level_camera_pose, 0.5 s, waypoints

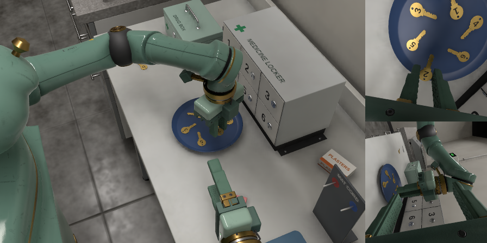R 27 634 371, -26 1 96, -1 -100 1, 79. L 48 740 572, 0 100 0, 74 0 67, 20. Camera 800, -4 78 63, 100 5 0
R507658343474501596499400501079 L512685393500600500574500567020

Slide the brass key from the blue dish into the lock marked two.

R507658343474501597499400501058 L511675389500600501597500474000
